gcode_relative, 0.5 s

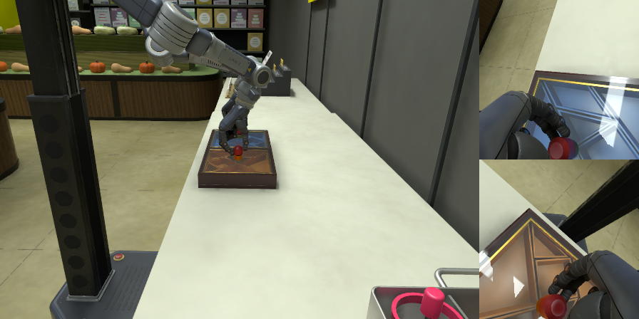R 473 -84 84, 26 2 -97, -96 -7 -26, 26, tips 15 26 125, 24 68 127, 6 66 125, -10 41 66, -22 39 60. L 474 144 84, 19 -18 -97, 70 -67 26, 25, tips 15 -26 125, 24 -65 125, 7 -67 126, -10 -40 66, -22 -39 59. Base. Camera 502 -1108 445, -2 93 -36, 100 3 1

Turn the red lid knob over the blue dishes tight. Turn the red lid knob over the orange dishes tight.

T1 G91 G1 X0.4 Y0.0 Z-0.2 A0.0 B0.0 C0.0 S10.0
T1 M100 (thumb) 0.8 2.8 -2.7
T1 M100 (index) -0.6 1.4 -1.8
T1 M100 (middle) 0.0 3.7 -1.2
T1 M100 (ring) 0.0 -0.1 -3.4
T1 M100 (little) 0.7 -0.1 -3.4
T2 G91 G1 X0.0 Y0.0 Z0.0 A0.0 B0.0 C0.0 S8.7
T2 M100 (thumb) 1.2 -11.9 -5.1
T2 M100 (index) -1.3 1.7 -2.1
T2 M100 (middle) -0.6 1.9 -2.7
T2 M100 (ring) 0.0 -0.3 -3.9
T2 M100 (little) 0.8 0.0 -3.1
